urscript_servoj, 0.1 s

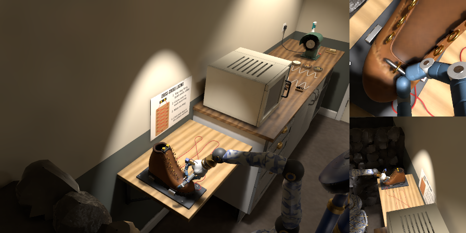R joints 1 4 3 102 4 37 88, 592 33 899, 61 7 -79, 5 -100 -6, 60, tips 0 -97 135, 8 0 131, -9 -1 132. Torso joints 257. Base. Camera 121 1125 2038, 38 -75 -54, -87 -48 5
servoj([0.0167, 0.0643, 0.0577, 1.7818, 0.0748, 0.6388, 1.5394])
rq_move(147)
set_thumb([0.000, -0.097, 0.135])
set_index([0.008, 0.000, 0.131])
set_middle([-0.009, -0.001, 0.132])
set_torso([0.257])
set_base([0.000, 0.000, 0.0000])

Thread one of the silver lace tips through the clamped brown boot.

servoj([0.0077, 0.0670, 0.0619, 1.7775, 0.0606, 0.6389, 1.5608])
rq_move(175)
set_index([0.003, 0.000, 0.128])
set_middle([-0.002, -0.001, 0.128])
set_base([0.000, 0.000, -0.0006])
